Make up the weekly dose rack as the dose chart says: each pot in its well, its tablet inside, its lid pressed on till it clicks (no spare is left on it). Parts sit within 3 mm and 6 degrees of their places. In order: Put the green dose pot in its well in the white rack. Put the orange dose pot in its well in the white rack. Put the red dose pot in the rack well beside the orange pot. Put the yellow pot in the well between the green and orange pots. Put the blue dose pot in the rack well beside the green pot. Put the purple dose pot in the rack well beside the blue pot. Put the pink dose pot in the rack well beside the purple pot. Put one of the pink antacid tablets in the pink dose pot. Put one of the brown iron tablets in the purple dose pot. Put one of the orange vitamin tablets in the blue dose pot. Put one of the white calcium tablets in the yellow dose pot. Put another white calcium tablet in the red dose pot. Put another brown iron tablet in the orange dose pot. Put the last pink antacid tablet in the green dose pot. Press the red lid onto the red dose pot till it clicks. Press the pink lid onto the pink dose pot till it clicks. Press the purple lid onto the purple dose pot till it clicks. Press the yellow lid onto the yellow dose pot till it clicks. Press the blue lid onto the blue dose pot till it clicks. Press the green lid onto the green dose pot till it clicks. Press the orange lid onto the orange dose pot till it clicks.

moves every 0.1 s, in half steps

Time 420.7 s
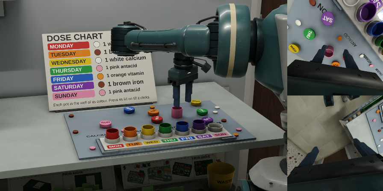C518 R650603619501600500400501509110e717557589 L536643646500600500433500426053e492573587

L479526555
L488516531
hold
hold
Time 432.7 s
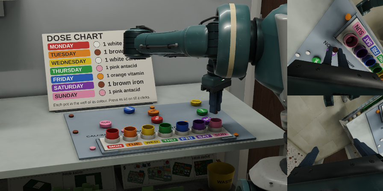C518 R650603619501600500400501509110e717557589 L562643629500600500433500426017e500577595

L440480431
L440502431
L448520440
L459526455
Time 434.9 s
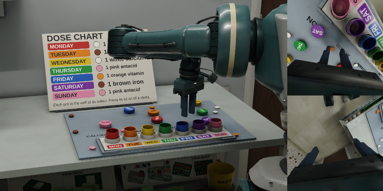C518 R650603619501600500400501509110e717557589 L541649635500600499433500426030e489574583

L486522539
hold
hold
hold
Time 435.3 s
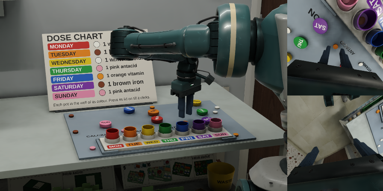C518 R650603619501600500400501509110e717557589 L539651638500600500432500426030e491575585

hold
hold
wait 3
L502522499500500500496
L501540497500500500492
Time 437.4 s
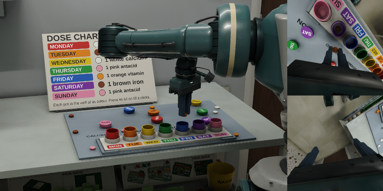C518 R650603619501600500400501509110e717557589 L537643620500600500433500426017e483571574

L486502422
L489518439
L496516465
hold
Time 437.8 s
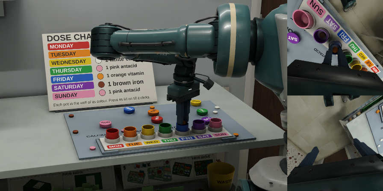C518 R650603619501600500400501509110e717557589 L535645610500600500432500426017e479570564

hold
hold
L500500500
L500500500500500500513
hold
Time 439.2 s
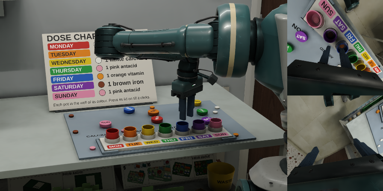C518 R650603619501600500400501509110e717557589 L539643617500600500436500423030e481571570

L557500587500484500500
L561508594500484500500
L561510594500482500500
L562512591500482500500
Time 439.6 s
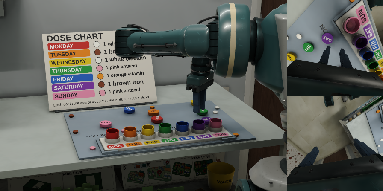C518 R650603619501600500400501509110e717557589 L552645637500600499447499415030e494575589

L563512593502482499500
L561514594502484499500
L557518592503484501500
L550522580503486501500
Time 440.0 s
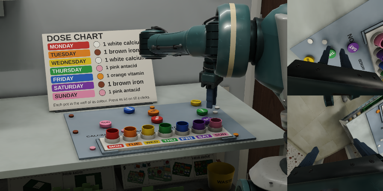C518 R650603619501600500400501509110e717557589 L565648656500600499458499409030e511579603

L540522562502488499500
L523514535
hold
hold
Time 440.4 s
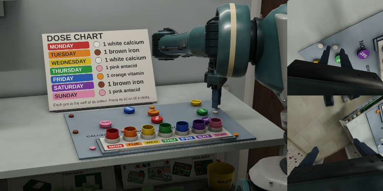C518 R650603619501600500400501509110e717557589 L570651663500600500462500408030e521581608

hold
hold
hold
L498522501500498500496
L498542501500498500492
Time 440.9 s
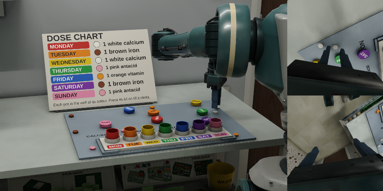C518 R650603619501600500400501509110e717557589 L569652663501600500462500407029e521582608

L500534500
L500512500501500502497
L500502500
L500502500500500500496
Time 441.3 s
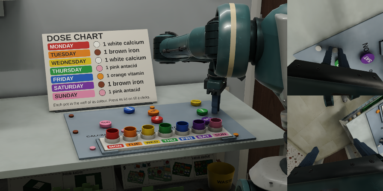C518 R650603619501600500400501509110e717557589 L569657663500600500462500407019e522584608

L500504500
hold
hold
L495476496
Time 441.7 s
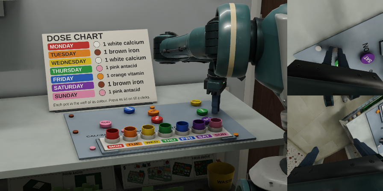C518 R650603619501600500400501509110e717557589 L569657663500600500462500407017e522584608

L487450487
L463446466
L440460443
L428476431
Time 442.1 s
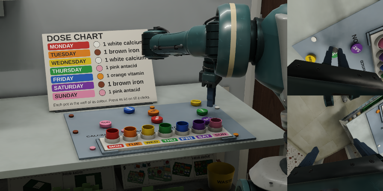C518 R650603619501600500400501509110e717557589 L562647656500600500462500407017e510579603

L426486428
L425492426
L423492427e427476429
L422492425
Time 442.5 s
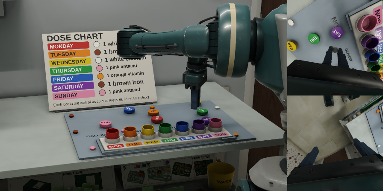C518 R650603619501600500400501509110e717557589 L546645640500600501462501407017e493575588

L422492425
L425492426
L426492428
L425492426
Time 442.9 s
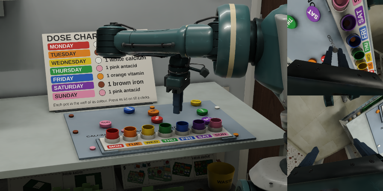C518 R650603619501600500400501509110e717557589 L530642624500600501462501407017e481570569

L425494426
L423500427
L427508429
L438516439
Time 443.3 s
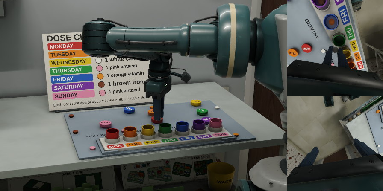C518 R650603619501600500400501509110e717557589 L514642608500600500462500407017e475563548

L453522453
L473518474
hold
hold
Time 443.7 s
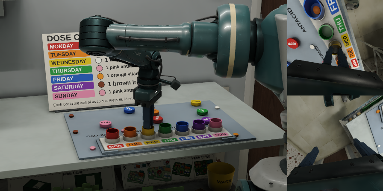C518 R650603619501600500400501509110e717557589 L507646601500600500462500407017e475560541

hold
L500500500
L498502501501500502513
hold
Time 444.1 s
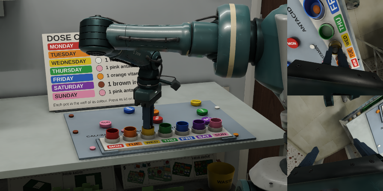C518 R650603619501600500400501509110e717557589 L507646601500600500462500407018e475560541

hold
hold
hold
hold
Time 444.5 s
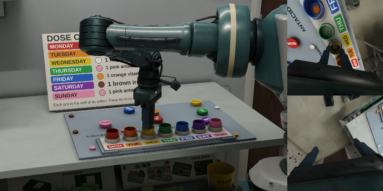C518 R650603619501600500400501509110e717557589 L507646601499600500462500407030e475561541

hold
hold
L501480521500514500500
L503464547500526500500
L506488576500530500500
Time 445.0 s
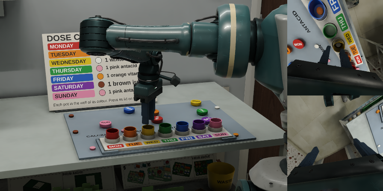C518 R650603619501600500400501509110e717557589 L507643605500600501456500410030e475561544

L506524592500532500500
L506546583500532500500
L504546561500528500500
L502530531500518500500
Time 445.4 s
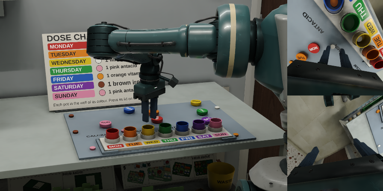C518 R650603619501600500400501509110e717557589 L508649623500600500435500424030e478569560

hold
hold
hold
L500522500500500500496
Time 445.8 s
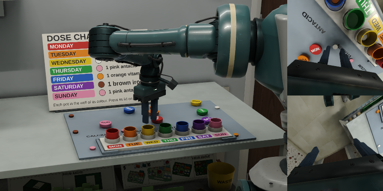C518 R650603619501600500400501509110e717557589 L508651624500600500433500426030e478569561

L500540500500500500492
L500532500e503504510
L500512500500500500497e501496506
L500502500
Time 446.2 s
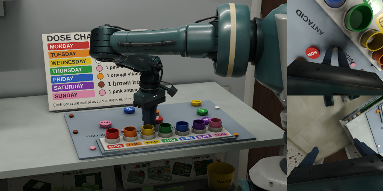C518 R650603619501600500400501509110e717557589 L508656624500600500433500426019e479570563

L500504500500500500496
hold
L500504500
hold
hold
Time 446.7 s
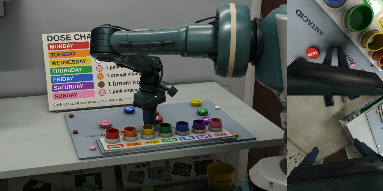C518 R650603619501600500400501509110e717557589 L508657624500600500433500426017e479570563

L485486483
L468466466
L452450452
L445444444
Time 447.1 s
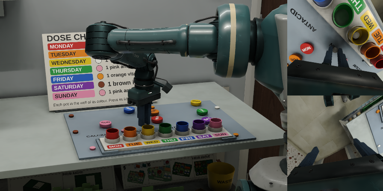C518 R650603619501600500400501509110e717557589 L502650618500600500433500426017e476566554

L440446438
L436456433
L434480430
L434502430
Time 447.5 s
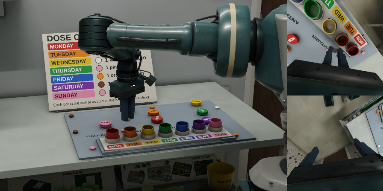C518 R650603619501600500400501509110e717557589 L489641604500600500433500426017e475558536

L442518439
L453524453e505490462
L473518474
hold
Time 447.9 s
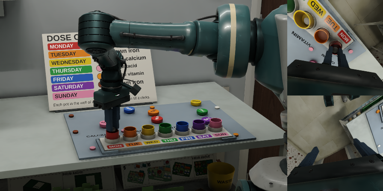C518 R650603619501600500400501509110e717557589 L479645593500600500433500426017e476555527

hold
hold
L500500500501500502513
hold
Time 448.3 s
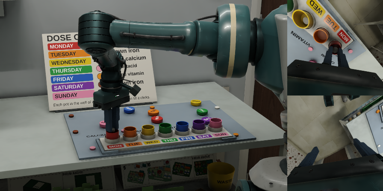C518 R650603619501600500400501509110e717557589 L479645593500600500432500426021e476555527

hold
hold
hold
hold
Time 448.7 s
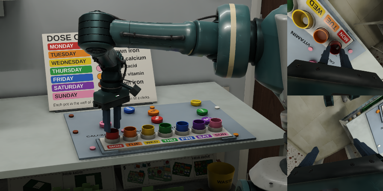C518 R650603619501600500400501509110e717557589 L479645593500600500433500426030e476555527

hold
hold
L493500497500514500500
L486498492500526500500
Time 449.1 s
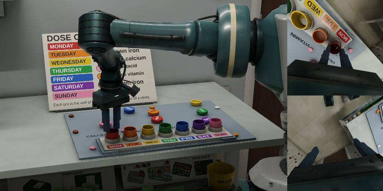C518 R650603619501600500400501509110e717557589 L478645593500600500428500431030e476555527

L482498490500532500500
L483500491500532500500
L484500493500530500500
L487504494500526500500
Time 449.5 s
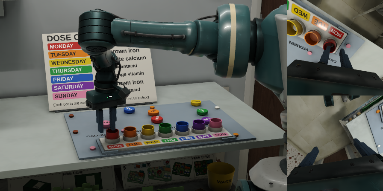C518 R650603619501600500400501509110e717557589 L475645591500600500415500447030e477554525

L492514495500516500500
L498522497
L500520500
L501512502
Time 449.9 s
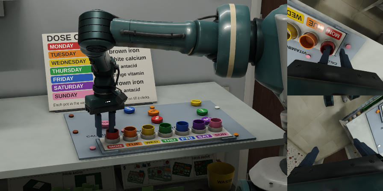C518 R650603619501600500400501509110e717557589 L474649591500600500411500453030e476555527

hold
L503502501
L507502503
L510502505
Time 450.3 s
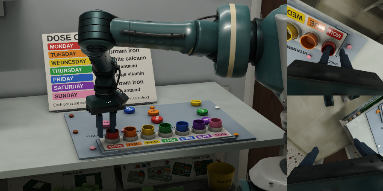C518 R650603619501600500400501509110e717557589 L475649591500600500412500453030e476555527

L510502505
L508502505
L504498502
L503492501
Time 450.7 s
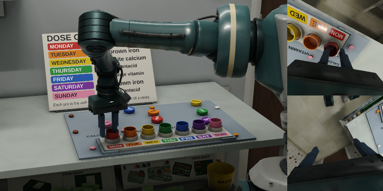C518 R650603619501600500400501509110e717557589 L476649592500600500412500453030e476555528

L499480498
L497472499
L496478498
hold
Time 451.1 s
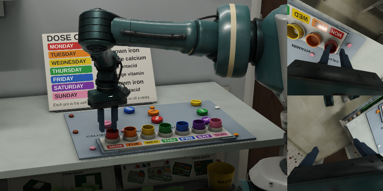C518 R650603619501600500400501509110e717557589 L476645591500600500412500453030e477554526

L511500507
L524502513e497512511
L521502511
hold
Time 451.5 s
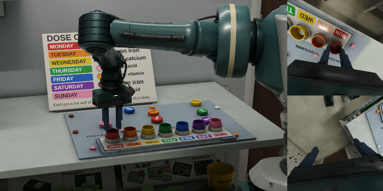C518 R650603619501600500400501509110e717557589 L479645593500600500412500453030e476555527

hold
hold
L500500500500500500470
hold
hold
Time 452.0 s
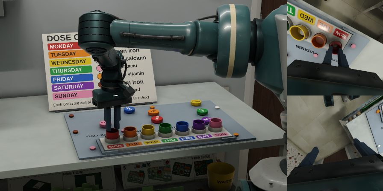C518 R650603619501600500400501509110e717557589 L479645593500600500412500453013e476555527

hold
hold
hold
L502502499
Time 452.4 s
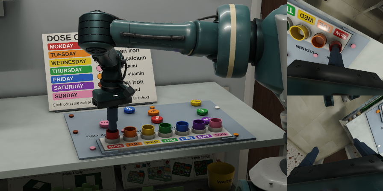C518 R650603619501600500400501509110e717557589 L479645593500600500412500453000e476555527

L502504496
L502514496
L502528499
L500532500
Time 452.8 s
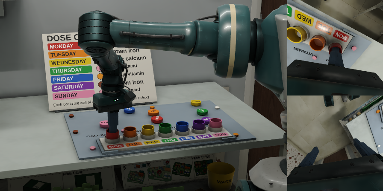C518 R650603619501600500400501509110e717557589 L480649593500600500412500453000e476556528

L501526502
L500516500
L498506501
L495502503
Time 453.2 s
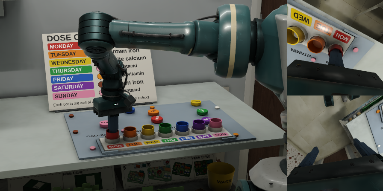C518 R650603619501600500400501509110e717557589 L480652593500600500412500453000e476556530

L491502505
L493500504
L497498502
L500476500
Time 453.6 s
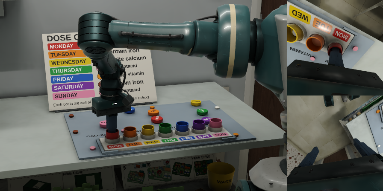C518 R650603619501600500400501509110e717557589 L479651594500600500412500453000e476556531

L502444499
L503442498
L501470497
L500492500
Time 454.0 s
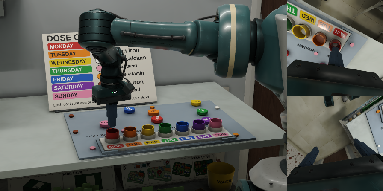C518 R650603619501600500400501509110e717557589 L479642593500600500412500453000e476554526

hold
hold
L475500517500492500530
L448502534500484500500
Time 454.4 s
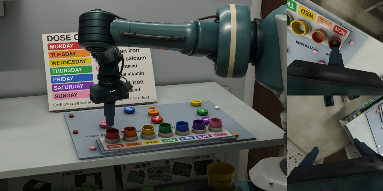C518 R650603619501600500400501509110e717557589 L475642596500600500414500450002e476555527

L427514549500478500500
L416526555500474500500
L412534560500472500500
L413536557500472500500
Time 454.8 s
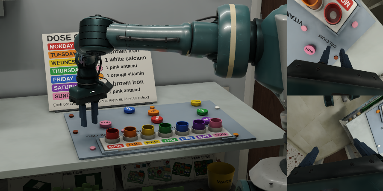C518 R650603619501600500400501509110e717557589 L458648608501600500425500434030e475560540

L425534550501476502500
L441530538501482502500
L466518521501490502500
L488506507
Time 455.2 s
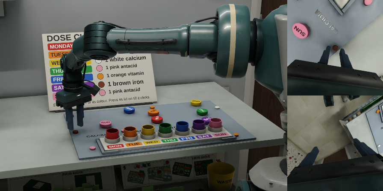C518 R650603619501600500400501509110e717557589 L447652614500600500433501426030e476566552

hold
hold
L500514500498500501497
L500526500498500501492
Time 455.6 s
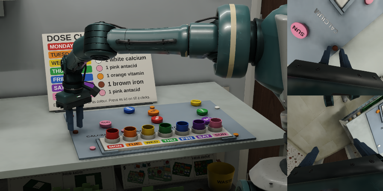C518 R650603619501600500400501509110e717557589 L447653614500600500433500426027e476566553

L500522500500500500500
L500508500500500500497
L500502500
L500502500500500500496
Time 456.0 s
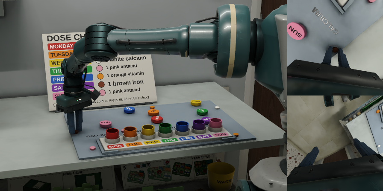C518 R650603619501600500400501509110e717557589 L447656614500600500433500426019e476567554

L500504500
hold
hold
L514482496
L531462489
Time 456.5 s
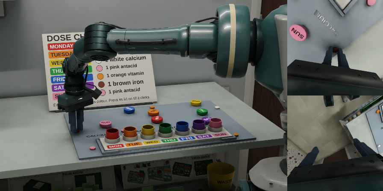C518 R650603619501600500400501509110e717557589 L448655614500600500433500426017e476567553

L550452479
L570456472
L582468469
L585476467e498484450
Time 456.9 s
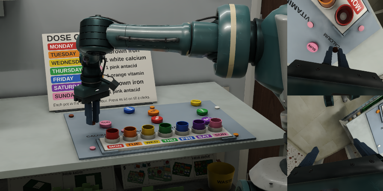C518 R650603619501600500400501509110e717557589 L465646608499600500433499426017e475561542

L585478467e500488453
L585480467e502490464
L587490466
L585500467
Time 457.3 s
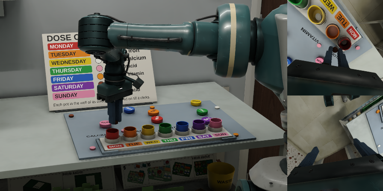C518 R650603619501600500400501509110e717557589 L483643601499600500433499426017e475558533

L572512473
L555520479
L532516490
hold
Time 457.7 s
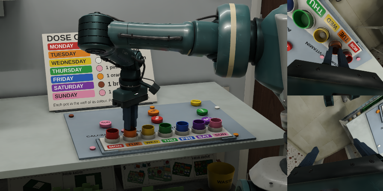C518 R650603619501600500400501509110e717557589 L493645598499600500433499426017e475557533

hold
L499500498
L500500500500500500513
L500500500
hold
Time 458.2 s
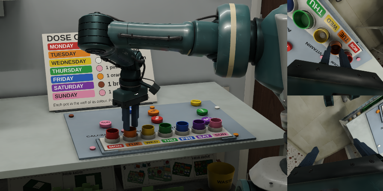C518 R650603619501600500400501509110e717557589 L493646597500600500433500426026e475557533

hold
hold
hold
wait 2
L500500500500500500470
